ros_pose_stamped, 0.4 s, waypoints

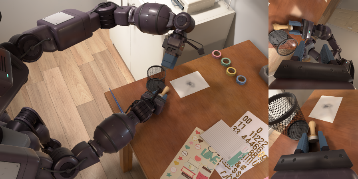R 746 379 23, 22 86 -46, 97 -24 1, 31. L 754 416 195, -10 -76 -64, -9 -63 77, 50. Camera 893 -409 1135, -19 57 -80, 94 33 1
right_pose: {position: {x: 0.7463, y: 0.3788, z: 0.0234}, orientation: {x: -0.671, y: -0.526, z: -0.413, w: 0.319}}
right_gripper: {position: 0.0307}
left_pose: {position: {x: 0.7538, y: 0.4161, z: 0.1954}, orientation: {x: 0.904, y: -0.063, z: -0.026, w: 0.423}}
left_gripper: {position: 0.0503}

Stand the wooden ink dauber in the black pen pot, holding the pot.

right_pose: {position: {x: 0.7428, y: 0.3547, z: 0.0834}, orientation: {x: -0.583, y: -0.475, z: -0.510, w: 0.418}}
right_gripper: {position: 0.0000}
left_pose: {position: {x: 0.7538, y: 0.4160, z: 0.1957}, orientation: {x: 0.904, y: -0.063, z: -0.026, w: 0.423}}
